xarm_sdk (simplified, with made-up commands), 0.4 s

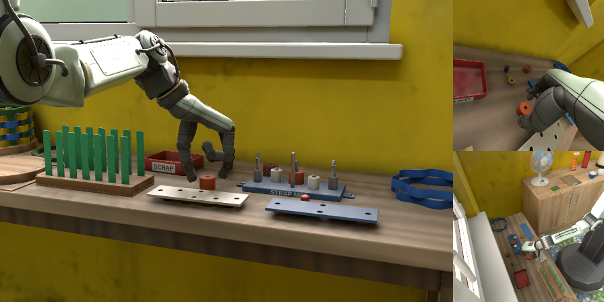R 600 -216 35, 0 0 -100, 39 -92 0, 27, tips 20 24 149, 20 88 150, 8 52 89, -13 48 79. Camera -351 -340 304, 97 9 -23, 9 -100 0
arm.set_servo_cartesian([600.2, -216.3, 34.7, 179.9, 0.2, 23.2])
arm.set_gripper_position(198)
arm.move_thumb(19.5, 24.3, 149.0)
arm.move_index(19.6, 88.2, 149.8)
arm.move_middle(7.5, 52.3, 89.3)
arm.move_ring(-13.3, 48.1, 79.4)

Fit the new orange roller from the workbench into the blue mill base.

arm.set_servo_cartesian([600.0, -215.9, 23.9, 179.9, 0.1, 23.1])
arm.move_index(19.1, 87.6, 149.7)
arm.move_middle(7.4, 52.3, 89.4)
arm.move_ring(-13.3, 48.1, 79.5)
